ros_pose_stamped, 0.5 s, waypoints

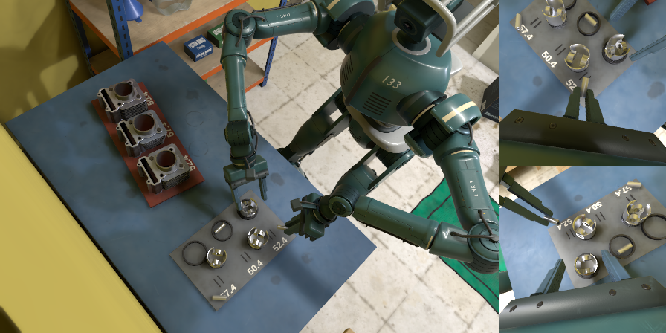R 505 82 884, 5 58 -81, 100 -10 0, 69. L 451 201 879, 39 -19 -90, -66 -75 -12, 11. Base. Camera 834 380 1866, -34 -35 -87, -85 51 13
right_pose: {position: {x: 0.5048, y: 0.0824, z: 0.8842}, orientation: {x: -0.706, y: -0.640, z: -0.224, w: 0.206}}
right_gripper: {position: 0.0685}
left_pose: {position: {x: 0.4513, y: 0.2010, z: 0.8788}, orientation: {x: 0.908, y: -0.356, z: 0.221, w: 0.020}}
left_gripper: {position: 0.0115}
base: {forward: 0.0000, left: 0.0000, turn_left: 0.000}

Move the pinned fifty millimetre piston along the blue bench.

right_pose: {position: {x: 0.5048, y: 0.0824, z: 0.8841}, orientation: {x: -0.706, y: -0.640, z: -0.224, w: 0.206}}
left_pose: {position: {x: 0.4902, y: 0.1733, z: 0.9189}, orientation: {x: 0.735, y: -0.595, z: 0.310, w: -0.092}}
left_gripper: {position: 0.0000}
